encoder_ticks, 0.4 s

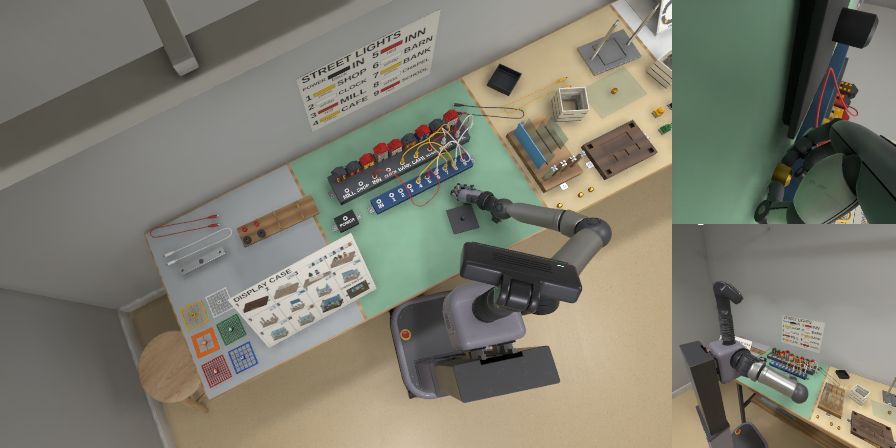R joints 54 60 82 101 -49 13 -128, 512 -142 2, 79 -9 -60, 12 99 1, 8, tips 14 24 89, 15 52 89, 5 37 59, -9 34 53. Torso joints 819. Base. Camera -15 272 1687, 28 3 -96, -20 -98 -9
2659,2736,2983,3192,1488,2192,594,8,14,24,89,15,52,89,5,37,59,-9,34,53,819,0,0,2048

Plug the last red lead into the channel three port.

2769,2757,2892,3239,1605,2195,537,17,14,19,90,14,60,91,5,37,62,-9,34,55,819,0,0,2048
